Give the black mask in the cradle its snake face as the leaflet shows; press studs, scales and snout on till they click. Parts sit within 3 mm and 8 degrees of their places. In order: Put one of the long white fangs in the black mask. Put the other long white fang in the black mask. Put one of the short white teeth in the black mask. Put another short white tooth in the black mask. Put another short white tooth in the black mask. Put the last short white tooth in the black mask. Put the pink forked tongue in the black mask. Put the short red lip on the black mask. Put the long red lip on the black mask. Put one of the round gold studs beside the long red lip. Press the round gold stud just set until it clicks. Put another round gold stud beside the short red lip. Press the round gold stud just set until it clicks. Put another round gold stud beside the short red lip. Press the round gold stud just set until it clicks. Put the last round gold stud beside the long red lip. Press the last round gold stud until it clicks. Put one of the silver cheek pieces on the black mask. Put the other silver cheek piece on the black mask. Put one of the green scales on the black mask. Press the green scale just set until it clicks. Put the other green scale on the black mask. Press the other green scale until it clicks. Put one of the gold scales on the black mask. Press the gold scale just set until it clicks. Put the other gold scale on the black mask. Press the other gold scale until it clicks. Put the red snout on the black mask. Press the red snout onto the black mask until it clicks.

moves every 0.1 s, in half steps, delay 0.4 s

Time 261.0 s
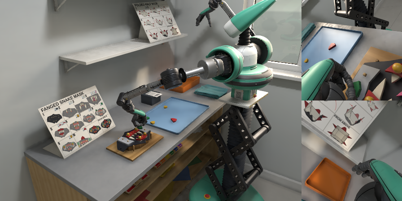C523 R605562766500600500421500562096t515488623i521606624m504606625r487607622l472604602e676575732 L482690590497600496411495454000t518461605i520449605m506457574r490460566l479461560e526601556

L516454570502480499500t499506500
L517480592502474499500t500501499i500502500
L517496603502472499500e491494522
L515500602504472499500
L515506600504472499500
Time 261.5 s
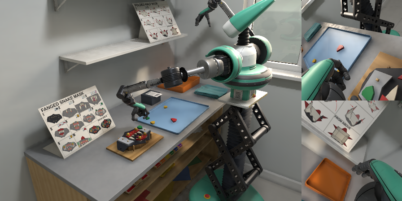C523 R604562766500600500421500562096t515488623i521606624m504606625r487607622l472604602e676575732 L483679596497600496414495449021t517477607i516426608m506457574r490460566l479461560e527597552

L518518597504474499500
L518536591504476499500
L516556582504478499500
L511566568504480501500
L509568558502482500500e495528546
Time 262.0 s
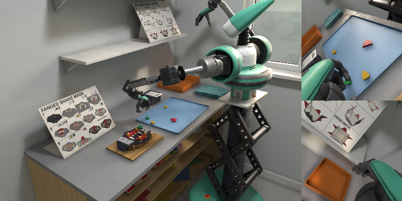C523 R604562766500600500421500562096t515488623i521606624m504606625r487607622l472604602e676575732 L488679622499600497430497429021t517478606i517428608m506457574r490460566l479461560e525597557

L506558545502486500500
L504544534502490500500
L502524517
hold
L500500500
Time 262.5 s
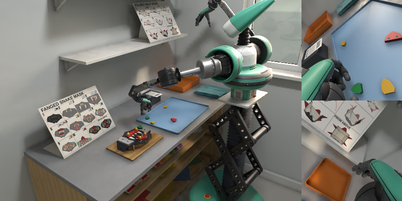C523 R604562766500600500421500562096t515488623i521606624m504606625r487607622l472604602e676575732 L491694642501600499444500417021t517478606i517428608m506457574r490460566l479461560e523604569

hold
L500502500
L499512496
L501524494500502500500
L501530496
L500528498
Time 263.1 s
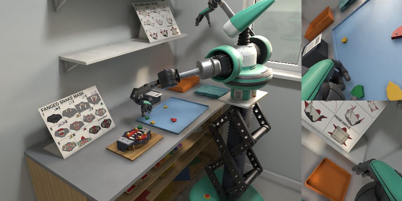C523 R604562766500600500421500562096t515488623i521606624m504606625r487607622l472604602e676575732 L492698645501600500447500415021t517478606i517428608m506457574r490460566l479461560e523607574

L500522500
L500516500
L500508500
hold
hold
